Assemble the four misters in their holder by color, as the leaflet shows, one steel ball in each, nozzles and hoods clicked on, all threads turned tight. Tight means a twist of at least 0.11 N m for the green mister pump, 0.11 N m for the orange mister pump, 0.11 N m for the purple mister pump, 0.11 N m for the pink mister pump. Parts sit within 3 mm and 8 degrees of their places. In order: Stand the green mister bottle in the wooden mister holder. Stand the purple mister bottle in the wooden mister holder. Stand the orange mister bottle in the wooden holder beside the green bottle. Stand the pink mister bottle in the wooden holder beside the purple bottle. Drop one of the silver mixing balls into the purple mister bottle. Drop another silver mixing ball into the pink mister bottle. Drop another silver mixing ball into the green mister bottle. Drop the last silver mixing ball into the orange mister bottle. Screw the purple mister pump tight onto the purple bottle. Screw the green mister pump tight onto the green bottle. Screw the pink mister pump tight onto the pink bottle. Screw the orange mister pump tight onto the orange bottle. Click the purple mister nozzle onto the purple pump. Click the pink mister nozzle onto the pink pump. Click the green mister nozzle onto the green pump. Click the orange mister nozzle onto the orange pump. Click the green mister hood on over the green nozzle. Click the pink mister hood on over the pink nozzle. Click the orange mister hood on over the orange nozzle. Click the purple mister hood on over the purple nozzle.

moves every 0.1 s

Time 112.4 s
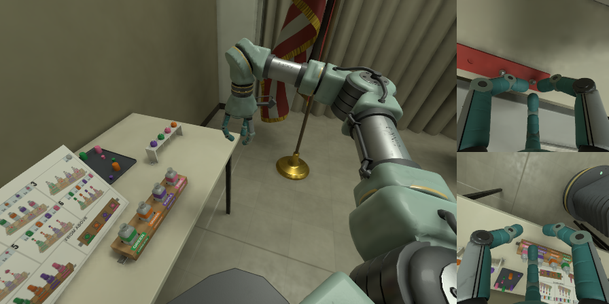C540 R511596378500600500456500410035t500474646i522513646m478513646e572546343 L324658244500600500586500552015t500515633i514492632m486492633e365578190

hold
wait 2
L500507497t500504500i503498500m498498500
L500515494
L500522494
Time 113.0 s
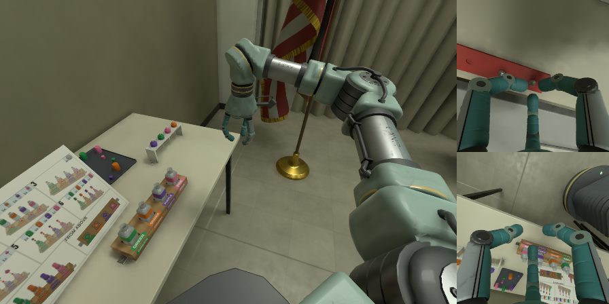C540 R511596378500600500456500410035t500474646i522513646m478513646e572546343 L323660243500600500586500552020t500518633i516491632m485491633e365579191

L501522496
L501515499m499500500
hold
L501501499
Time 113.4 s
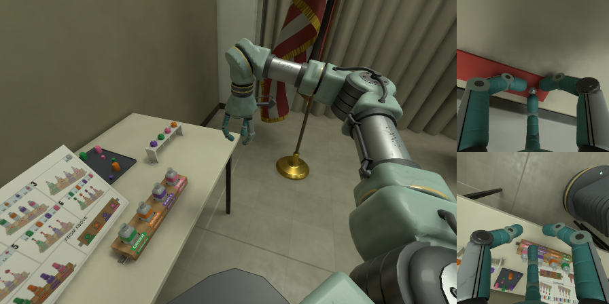C540 R511596378500600500456500410035t500474646i522513646m478513646e572546343 L323666243500600500586500552022t500519632i516491632m484490632e366582192

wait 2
Lt500500501i500500501
hold
Lm499500501
Lt500495500i496502500m504503500
hold
L501501499i496503500
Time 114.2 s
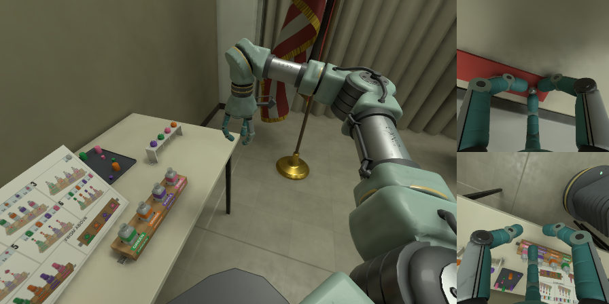C540 R511596378500600500456500410035t500474646i522513646m478513646e572546343 L323666243500600500586500552016t500516632i514492632m486492632e366582192

Lt500496500i496502500m504502500
Lt500497498i495503497m505503497
Lt500487491i483510485m518510485
Lt500481483i475515472m526515472
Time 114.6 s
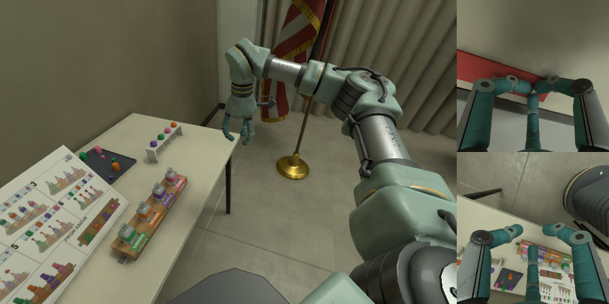C540 R511596378500600500456500410035t500474646i522513646m478513646e572546343 L323666242500600500586500552007t500511630i510494630m490494630e366582192

Lt500482486i476513476m524513476
L501495500t500485489i478512480m522512480
L501489500t500487490i480511482m520511482
L501476500t500488491i482510484m518510484
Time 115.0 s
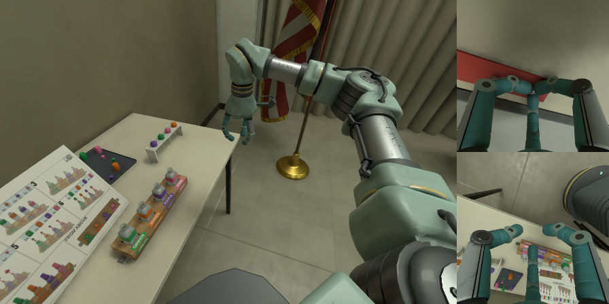C540 R511596378500600500456500410035t500474646i522513646m478513646e572546343 L323666243500600500586500552006t500510630i510495630m490495630e366581192

L501458499t500492494i486507489m514508489
L501440499t500493495i487506490m513507490
L501425499
L501417499
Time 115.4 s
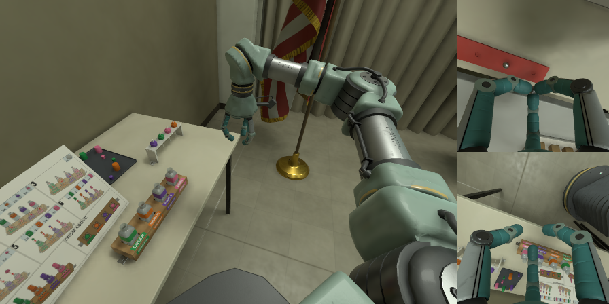C540 R511596378500600500456500410035t500474646i522513646m478513646e572546343 L323650243500600500586500552006t500511630i510495630m490495631e365573187

L501413499
L503412500
L505412501
L515418505
